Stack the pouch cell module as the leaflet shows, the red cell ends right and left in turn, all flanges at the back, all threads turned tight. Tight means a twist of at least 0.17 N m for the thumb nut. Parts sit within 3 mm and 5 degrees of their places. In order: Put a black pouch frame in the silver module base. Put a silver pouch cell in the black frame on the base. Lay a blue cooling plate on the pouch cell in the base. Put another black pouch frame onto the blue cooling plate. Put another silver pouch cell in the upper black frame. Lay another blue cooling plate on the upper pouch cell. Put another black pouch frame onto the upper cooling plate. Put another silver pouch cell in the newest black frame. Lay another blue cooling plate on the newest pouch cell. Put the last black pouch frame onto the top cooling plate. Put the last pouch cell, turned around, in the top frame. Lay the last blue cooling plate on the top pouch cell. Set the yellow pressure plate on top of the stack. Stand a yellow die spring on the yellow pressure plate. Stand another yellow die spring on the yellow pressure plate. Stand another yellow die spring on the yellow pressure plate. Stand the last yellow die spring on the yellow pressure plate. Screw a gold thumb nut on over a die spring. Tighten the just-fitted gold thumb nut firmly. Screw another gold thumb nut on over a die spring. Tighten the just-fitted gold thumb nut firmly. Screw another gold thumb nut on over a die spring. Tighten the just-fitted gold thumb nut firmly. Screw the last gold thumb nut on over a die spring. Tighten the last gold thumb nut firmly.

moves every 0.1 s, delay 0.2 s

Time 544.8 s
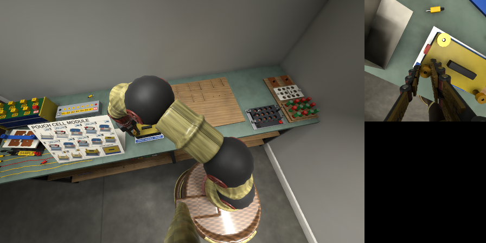C563 R422712335500600500574500567021e482566294

R501498499500557500500
R501497499500560500500
R501497499500560501500
R501497499500560501500
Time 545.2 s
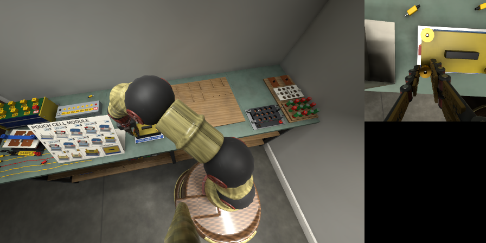C563 R422712335500600500600500508021e481566294

R501498499500560500500
R500498499500560500500
R500498499500560501500
R500498499500560501500
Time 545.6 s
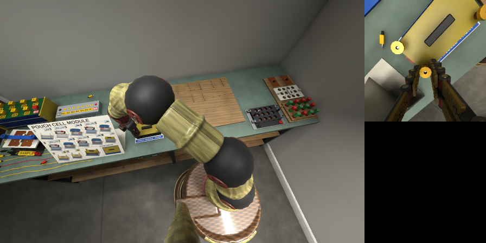C563 R422712335500600500571500429021e481566295

R500498499500560501500
R500498499500560501500
R500498499500560501500
R500498499500560501500
